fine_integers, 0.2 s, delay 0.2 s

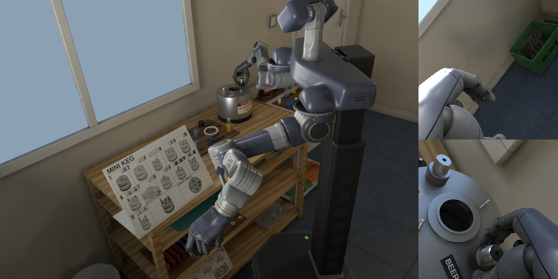R 191 -785 193, 0 0 -100, 96 -27 0, 33, tips 15 22 124, 24 70 125, 7 70 125, -10 40 66, -22 39 59. L 445 501 258, 0 0 -100, -95 -33 0, 45, tips 15 -17 124, 24 -76 126, 7 -77 125, -10 -40 66, -21 -39 60. Base. Camera 406 1125 979, 1 -85 -52, -100 4 -8
19060,-78535,19311,-25003,-18974,15,3270,1468,2222,12410,2374,6962,12546,665,7021,12503,-1029,4011,6557,-2167,3936,5934,44465,50126,25796,25570,-18239,-18,4459,1505,-1677,12408,2382,-7616,12554,655,-7657,12542,-992,-4041,6605,-2105,-3950,5958,0,0,0

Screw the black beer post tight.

19069,-78500,19210,-25654,-18063,7,1664,1540,2884,12328,2300,6489,12479,665,6683,12515,-954,3948,6525,-2121,3912,5939,44457,50115,25803,25563,-18235,-11,4439,1511,-1684,12409,2376,-7585,12551,652,-7660,12539,-1001,-4051,6531,-2075,-3954,5967,2,0,1
